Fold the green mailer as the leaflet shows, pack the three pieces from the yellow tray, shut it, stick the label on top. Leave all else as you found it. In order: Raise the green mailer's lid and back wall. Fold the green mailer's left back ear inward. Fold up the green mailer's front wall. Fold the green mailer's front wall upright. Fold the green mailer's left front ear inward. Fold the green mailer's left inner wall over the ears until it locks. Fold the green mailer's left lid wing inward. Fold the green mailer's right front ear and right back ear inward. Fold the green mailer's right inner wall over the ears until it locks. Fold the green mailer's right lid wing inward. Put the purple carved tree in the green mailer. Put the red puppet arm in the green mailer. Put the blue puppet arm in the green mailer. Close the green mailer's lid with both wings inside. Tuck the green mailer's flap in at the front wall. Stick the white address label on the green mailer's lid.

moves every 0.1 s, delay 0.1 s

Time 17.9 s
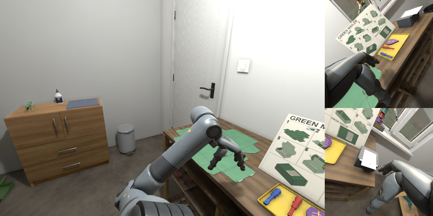C519 R608594254501600500600499506096t517487622i529606624m506607625r482607621e582548163 L560596360499600500400499495096t517513622i529394623m506393625r482393621e475607337 E586519

hold
E492504
E471514
E440528
E408543
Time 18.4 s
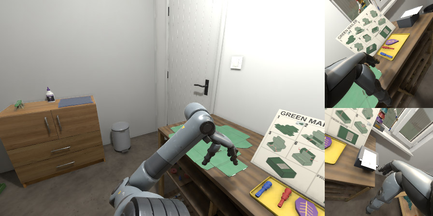C522 R605593266501600500599499517096t517487622i529606624m506607625r482607621e588546172 L546595366499600500401499484096t517513622i529394623m506393625r482393621e464606334 E580522

E380555
E361564
E352568
E355567
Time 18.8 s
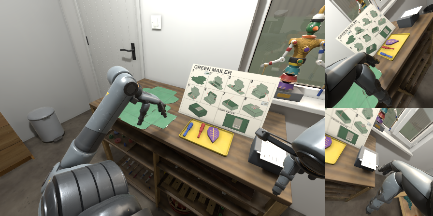C537 R569588319501600500575499566096t517487622i529606624m506607625r482607621e605541230 L466589372500600499425499434096t517513622i529394623m506393625r482393621e413601302 E548537

E369561
E393550
E425535
hold
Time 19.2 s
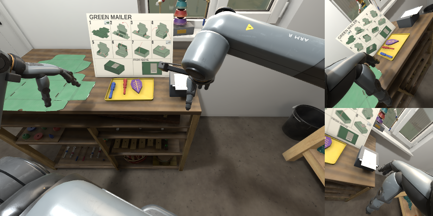C549 R521584344501600500537499593096t517487622i529606624m506607625r482607621e593537281 L406585345500600499462499407096t517513622i529394623m506393625r482393621e390597258 E521549

hold
hold
hold
hold
hold
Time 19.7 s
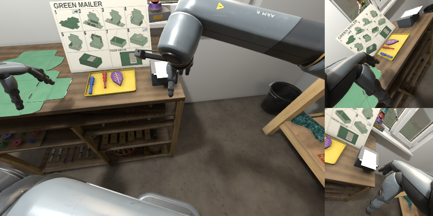C552 R510583346501600501527499596096t517487622i529606624m506607625r482607621e588536291 L395585336500600499472499404096t517513622i529394623m506393625r482393621e388596248 E515552

hold
R500499500 L500499500
R500495500e500495500 L500495500e500495500
R500489500e500489500 L500489500e500489500
R500483500e500483500 L500483500e500483500
R500478499e500479500 L500478499e499479501
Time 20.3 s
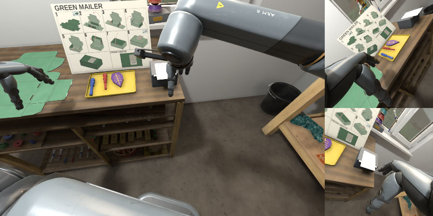C552 R510583346501600501527499596096t517487622i529606624m506607625r482607621e588536291 L395584336500600499472499404096t517513622i529394623m506393625r482393621e388596248 E515552

R500475499e500478500 L500475499e498478502
R500477500e500480500 L500477500e499480502
R500480500e500480500 L500479500e500480501
R500481500e500480500 L501481500e500480499
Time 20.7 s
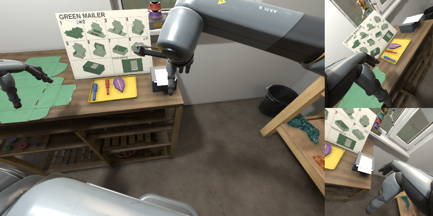C552 R510581346501600501527499596096t517487622i529606624m506607625r482607621e588537291 L395583336500600499472499404096t517513622i529394623m506393625r482393621e388597249 E515552

R501480500e500480500 L501481500e500480500
R501479500e500480500 L500480500e500480500
R500480500e500480500 L500480500e500480500
R500481500e500480500 L500480500e500480500
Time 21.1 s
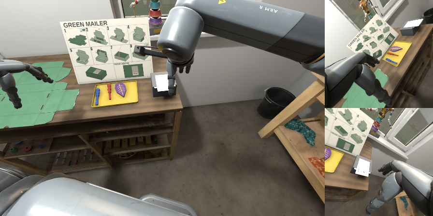C552 R511581346501600501527499596096t517487622i529606624m506607625r482607621e588535290 L395583336500600499472499404096t517513622i529394623m506393625r482393621e388595249 E515552

R500481500e500480500 L500480500e501480500
R500479500e500479500 L500479500e500479500
R500480499e500480500 L500480499e500480499
R500481499e500481500 L500481499e501481499
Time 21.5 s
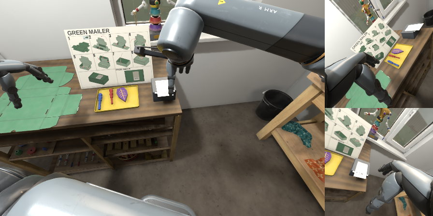C552 R510581346501600501527499596096t517487622i529606624m506607625r482607621e588535290 L395583336500600499472499404096t517513622i529394623m506393625r482393621e388595249 E515552

R500482500e500481500 L500482500e501481499
R500485500e500482500 L500485500e502482497
R500491500e500488500 L500491500e502488497
hold
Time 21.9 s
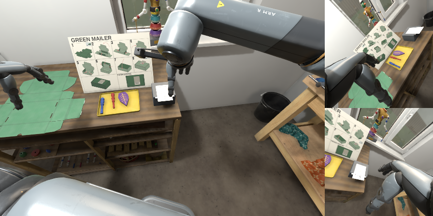C552 R510583346500600501527499596096t517487622i529606623m506607625r482607621e588536291 L395585336500600499472499404096t517513622i529394623m506393625r482393621e388596248 E515552

hold
hold
hold
hold
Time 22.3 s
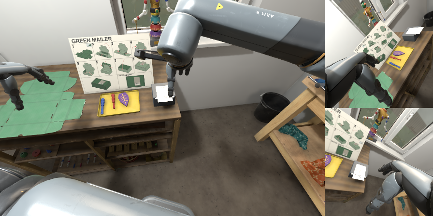C552 R510583346501600500527499596096t517487622i529606624m506607625r482607621e588536291 L395585336500600499472499404096t517513622i529394623m506393625r482393621e388596248 E515552

hold
R499500499499500502500
R496503496498501505500
R493506493496501508500e505504498
R489507489494502513500e506504497
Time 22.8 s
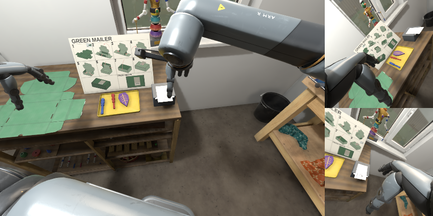C552 R508585344494600497528504596096t517487622i529606623m506607625r482607621e589538290 L395585336500600499472499404096t517513622i529394623m506393625r482393621e388596248 E515552

R485508485492503517500e509509496
R481508481490505521500e511512495
R478505478487507525500e511512494
R475502475484509529500e514516492
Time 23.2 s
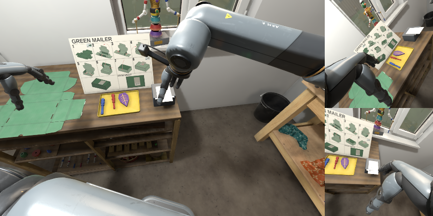C552 R499588336462591485530528591096t517487622i529606623m506607625r482607621e593542288 L395585336500600499472499404096t517513622i529394623m506393625r482393621e388596248 E515552

R474496474481512532500e516517490 Le500498499
R473488474477516536500e517518488
R473479476472520539500e516520487
R473470481467524541500e515518487
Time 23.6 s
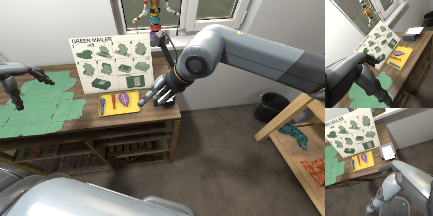C552 R485582325418551475523570568096t517487622i529606623m506607625r482607621e600550283 L395585336500600499472499404096t517513622i529394623m506393625r482393621e388596248 E515552

R477463488463527540500e513515488
R482461495459528538500e511514489
R487461503456528537500e508513491
R492464509453528535500e507513492
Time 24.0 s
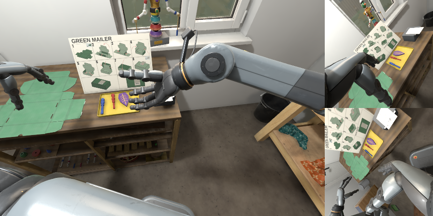C552 R476565322400494499494598519096t517487622i529606623m506607625r482607621e604554279 L395585336500600499472499404096t517513622i529394623m506393625r482393621e388596248 E515552

R499468515450527534500e503514494
R505474520447526535500e504513493
R511483524444525535500e504512493
R516491527441524535500
